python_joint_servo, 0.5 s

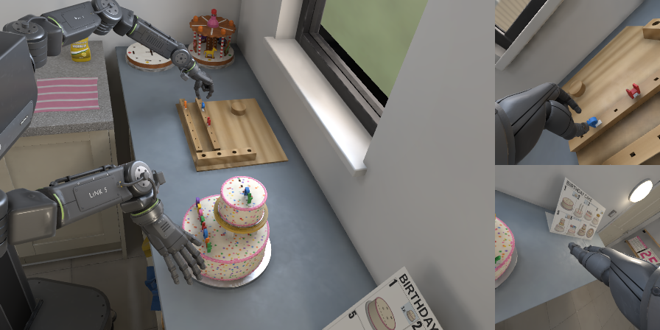R joints 110 39 -122 111 60 -73 105, 545 -178 1131, 0 0 -100, 90 -43 0, 26, tips 58 74 72, 27 109 92, 5 116 97, -17 109 93, -38 93 80. L joints 79 79 -119 59 114 -18 -4, 451 670 975, 0 0 -100, -91 -42 0, 10, tips 12 -23 105, 13 -56 105, 5 -36 62, -8 -34 56, -18 -33 50. Torso joints 882. Base. Camera 678 -719 1909, -1 75 -67, 98 12 12
right.servo_j([1.926, 0.684, -2.125, 1.942, 1.041, -1.274, 1.831])
right.gripper.move(0.026)
right.move_thumb(0.058, 0.074, 0.072)
right.move_index(0.027, 0.109, 0.092)
right.move_middle(0.005, 0.116, 0.097)
right.move_ring(-0.017, 0.109, 0.093)
right.move_little(-0.038, 0.093, 0.080)
left.servo_j([1.374, 1.386, -2.079, 1.038, 1.994, -0.310, -0.072])
left.gripper.move(0.010)
left.move_thumb(0.012, -0.023, 0.105)
left.move_index(0.013, -0.056, 0.105)
left.move_middle(0.005, -0.036, 0.062)
left.move_ring(-0.008, -0.034, 0.056)
left.move_little(-0.018, -0.033, 0.050)
torso.move(0.882)
base.move(0.000, 0.000, 0.000)

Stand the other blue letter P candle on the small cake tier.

right.servo_j([1.926, 0.683, -2.125, 1.941, 1.041, -1.273, 1.831])
right.move_middle(0.004, 0.116, 0.098)
right.move_little(-0.038, 0.092, 0.080)
left.servo_j([1.223, 1.333, -1.986, 0.963, 2.190, -0.278, -0.264])
left.gripper.move(0.003)
left.move_thumb(0.013, -0.027, 0.104)
left.move_index(0.013, -0.053, 0.105)
left.move_middle(0.005, -0.036, 0.061)
left.move_ring(-0.008, -0.034, 0.055)
left.move_little(-0.017, -0.033, 0.050)
